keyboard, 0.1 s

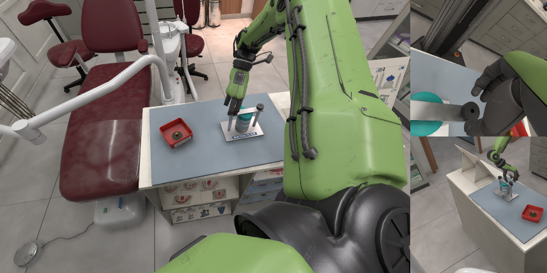R 106 483 486, -12 99 6, -25 2 -97, 36, tips 15 21 124, 24 72 126, 6 72 126, -10 40 66. Base. Camera 652, 0 81 59, 100 0 0

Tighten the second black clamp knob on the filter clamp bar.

> f3 w1
